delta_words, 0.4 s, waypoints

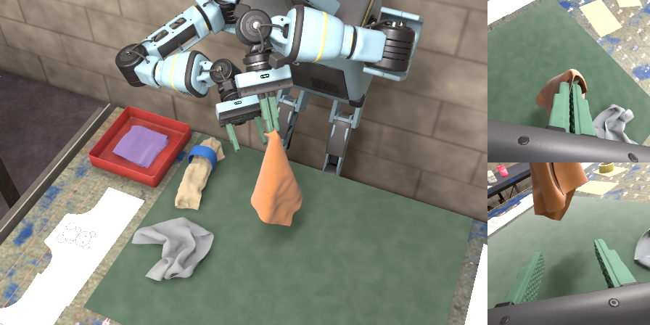R -21 1110 1029, 29 31 -91, -95 2 -30, 61. L 30 908 888, 17 74 -65, -97 2 -24, 2. Base. Camera 2158, -3 75 66, 100 3 0

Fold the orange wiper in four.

R left 4 up 8 near 25 tipnear 2 ccw 7 tipright 1 L right 0 tipaway 0 close 2 B500500500
